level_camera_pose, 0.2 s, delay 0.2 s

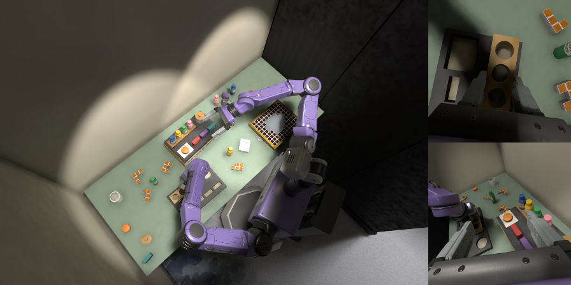R 37 1185 553, -79 45 -43, -42 11 90, 94. L -85 1385 289, -36 88 -31, -65 0 76, 48. Base. Camera 1444, 4 93 37, 100 -5 0
R509796388421545457458511590094 L479846322464588469435500576048 B500500500

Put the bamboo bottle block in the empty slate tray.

L479850322464588470435500576041
